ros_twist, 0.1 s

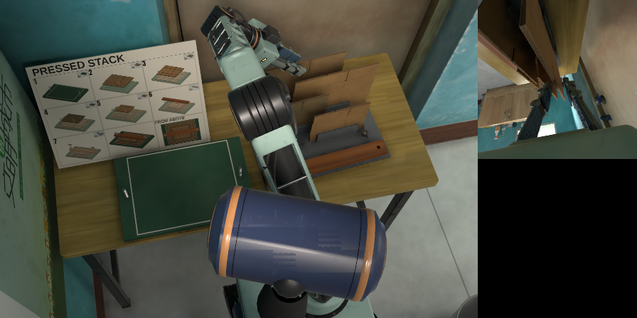R 574 -88 980, 5 -68 -73, 100 7 0, 30. Camera -247 237 2163, 44 -10 -89, -21 -98 0

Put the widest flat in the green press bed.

twist: {linear: {x: 0.000, y: 0.000, z: 0.000}, angular: {x: 0.00, y: 0.00, z: 0.00}}
gripper: {position: 0.000}
